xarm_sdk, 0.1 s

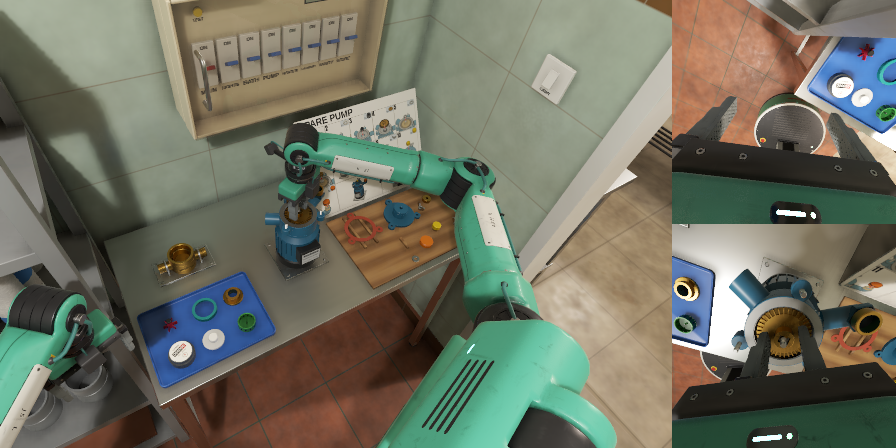R 610 -378 188, 0 1 -100, 17 -99 0, 34. L 608 156 205, 0 0 -100, 0 -100 0, 110. Base. Camera 155 158 996, 34 -54 -77, -78 -62 9
right.set_servo_cartesian([609.8, -378.2, 187.9, -179.7, -0.2, 9.7])
right.set_gripper_position(263)
left.set_servo_cartesian([608.4, 155.7, 204.9, -179.9, 0.1, 0.0])
left.set_gripper_position(850)
base.move(0.0, 0.0, 0.0)

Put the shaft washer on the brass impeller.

right.set_servo_cartesian([609.3, -378.0, 193.8, -179.8, -0.3, 9.7])
left.set_servo_cartesian([608.1, 155.6, 205.1, -179.9, 0.1, 0.0])
